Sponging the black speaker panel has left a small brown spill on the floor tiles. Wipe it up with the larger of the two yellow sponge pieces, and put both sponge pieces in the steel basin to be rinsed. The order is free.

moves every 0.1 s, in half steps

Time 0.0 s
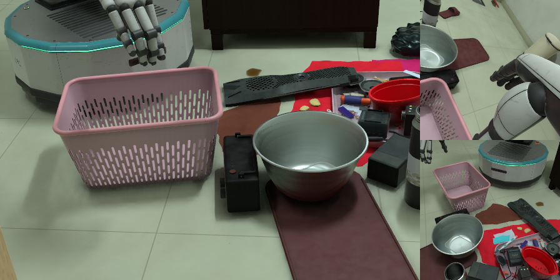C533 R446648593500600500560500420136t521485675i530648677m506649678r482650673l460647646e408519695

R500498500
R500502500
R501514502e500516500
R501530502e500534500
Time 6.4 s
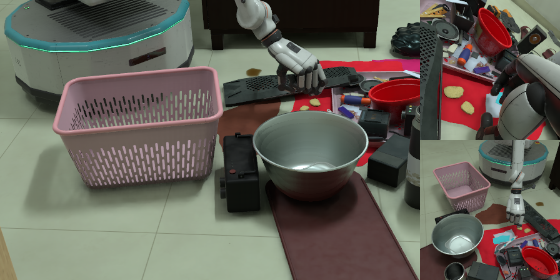C533 R553736679502600498588497452023t523535655i524597657m508562605r486557594l469556585e473584716

hold
R499496498
hold
hold
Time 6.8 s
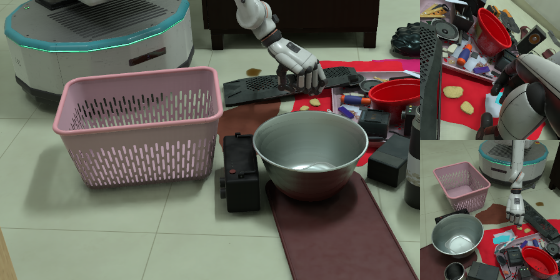C533 R553736679502600498588497452023t523535655i524597657m508562605r486557594l469556585e473584716

R500496500
hold
R500498500
R504510504
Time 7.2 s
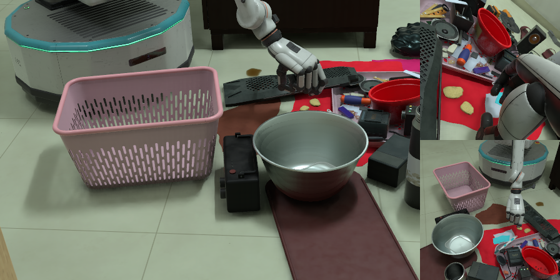C533 R553736679502600498588497452023t523535655i524597657m508562605r486557594l469556585e473584716

R512524510
R514540515
R516548514
R512546510
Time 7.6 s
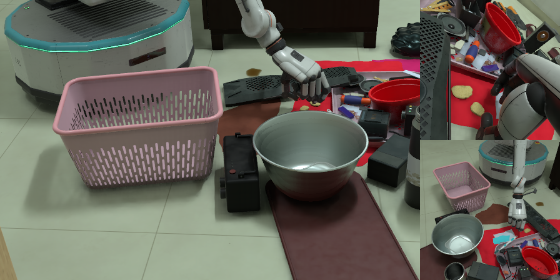C533 R556745681502600499588498453023t523535655i524597657m508562605r486557594l469556585e475592717

R505536506
R501518502
R500504500
hold
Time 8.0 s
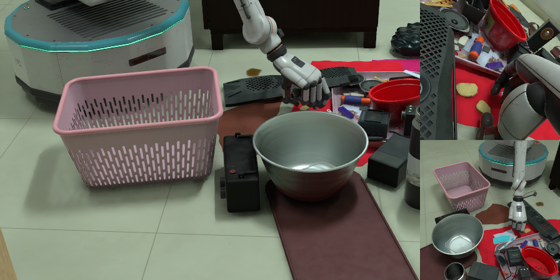C533 R557749682502600498588497452023t523535655i524597657m508562605r486557594l469556585e476598717

hold
hold
R498500501
R496504502
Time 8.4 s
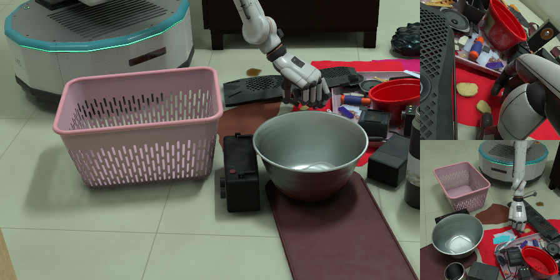C533 R556750682502600498588497452023t523535655i524597657m508562605r486557594l469556585e476598717

R497508504
R501508502
R500508500
R500506500
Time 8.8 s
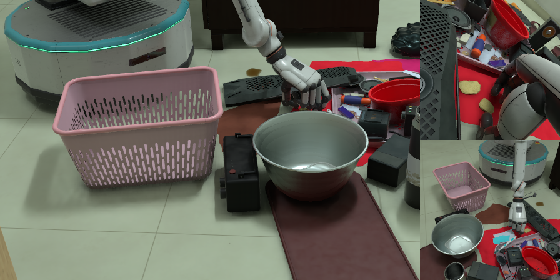C533 R556752682502600498588497452023t523535655i524597657m508562605r486557594l469556585e476600718

R500506500
R500508500
R500498500
Rt501501501
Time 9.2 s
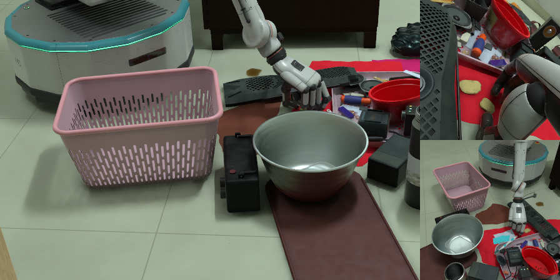C533 R556752682502600498588497452023t523535654i524597657m508562605r486557594l469556585e476600717

hold
hold
hold
hold
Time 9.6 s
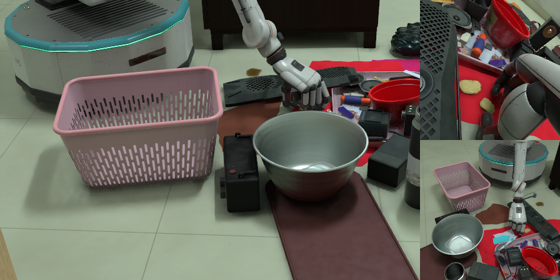C533 R556752682502600498588497452022t524536655i524597657m508562605r486557594l469556585e476600717

hold
R498498501
R498496501t500503500i500497500
Rt501505500i501495500
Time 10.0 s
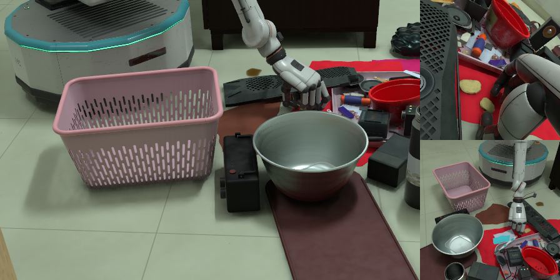C533 R556752682502600498588497452020t524538655i524596657m508562605r486557594l469556585e476600717

Ri501494500
Ri500494500
Rt500502500i500494500
Ri501494500
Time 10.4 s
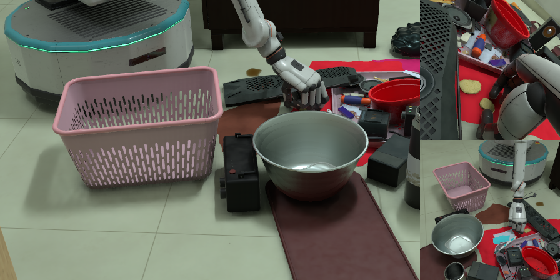C533 R556752682502600498588497452012t525542655i525589657m509561605r486557594l469556585e476600718

Rt500503500i501494500
Rt500503500i501494500
Rt500504499i501494499
Rt500504499i501494499
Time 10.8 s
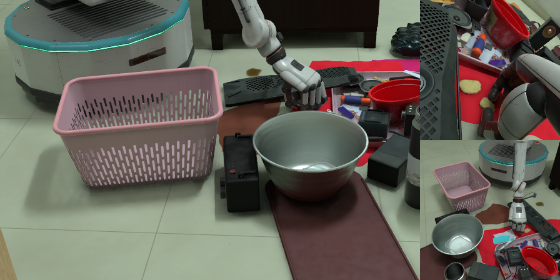C533 R556752682502600498588497452005t525546654i526582657m509562605r486557594l469556585e476600718

Rt500504500i500494500
Rt500504500i500495500
Rt500504500i500494499
Rt500505500i501494499
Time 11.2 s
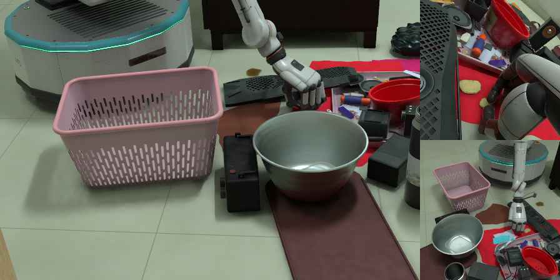C533 R556752682502600498588497452000t525549655i526577657m509561605r486557594l469556585e476600718

Rt500505500i501494499
Rt500505500i501495499
Rt500506499
Rt500506499
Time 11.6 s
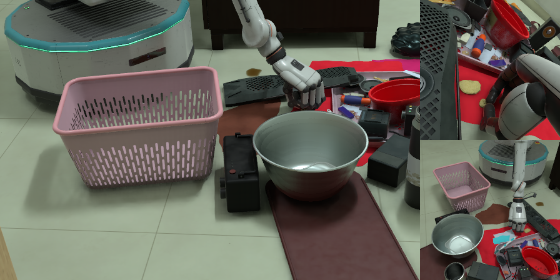C533 R556752682503600498588497452000t524554655i527573657m509562605r486557594l469556585e476600718

Rt500501499i500499499
Rt500503498i500496498m500500499r500501498l501500498
R500498500t501504498m500500495r500500496l501500496
R500488500i501496498r500500496
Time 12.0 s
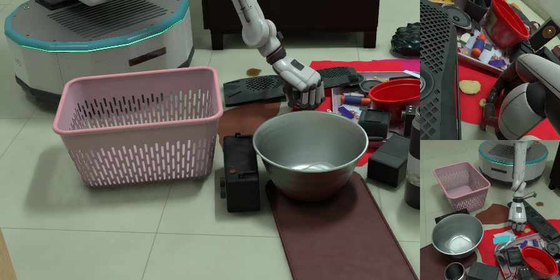C533 R556752682502600498588497452000t524554655i527572657m509562602r486557591l470556582e476600718

R500474500m500500495r500500496l501501496
R502450499m500500496r500500496l501501496
R499436498m500500496r500501496
R501454497m500501496l500501497
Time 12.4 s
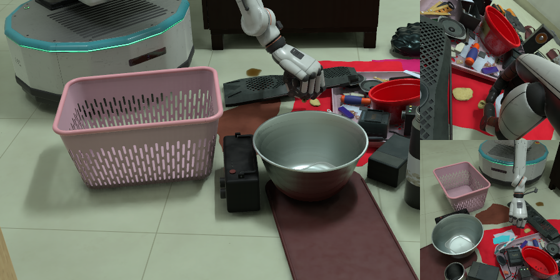C533 R556741682503600498588496452000t525554655i527572657m509562596r486557586l470557578e476591718

R500484500r500502498
hold
Rr500502499
hold
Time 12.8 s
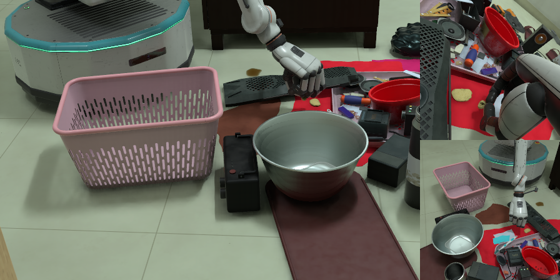C533 R556741682502600498588497452000t525554655i527572657m509563594r486559584l469558576e475590718

hold
R498480492
R497458481501502497500
R497436468500504496500
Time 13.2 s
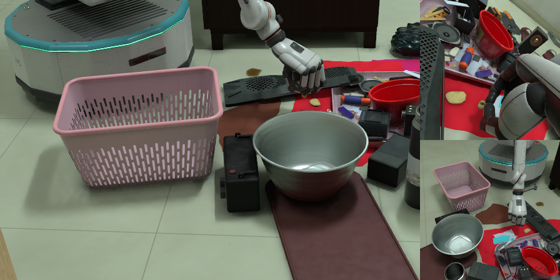C533 R556735679504600498587496452000t525554655i527572657m509563594r486559584l470558576e474586717

R495426458498506496500
R495418445498508496500
R494422434498510496500
R493430423498510496500
